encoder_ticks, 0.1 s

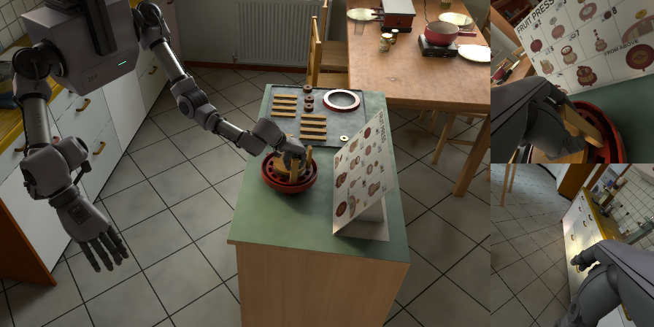R joints 41 28 99 29 -102 4, 592 -425 1182, 0 0 -100, 100 0 0, 96, tips 15 -12 123, 26 105 124, 5 106 125, -16 106 122, -40 102 103. L joints 38 -6 52 -40 -72 66, 654 302 923, 0 3 -100, -54 -84 -3, 13, tips 15 -27 125, 22 -65 126, 5 -45 64, -12 -43 57, -28 -40 52. Torso joints 784. Base. Camera 1206 -638 1929, -47 57 -67, 78 62 -3
2515,2371,3176,2378,886,2098,96,15,-12,123,26,105,124,5,106,125,-16,106,122,-40,102,103,2475,1981,2634,1594,1226,2804,13,15,-27,125,22,-65,126,5,-45,64,-12,-43,57,-28,-40,52,784,0,0,2048

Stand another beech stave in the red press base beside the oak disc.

2515,2371,3176,2378,886,2098,96,15,-12,123,26,105,124,5,106,125,-16,106,122,-40,102,103,2477,1979,2669,1599,1198,2782,14,16,-26,125,22,-66,126,5,-45,64,-12,-43,57,-28,-40,52,784,0,0,2048
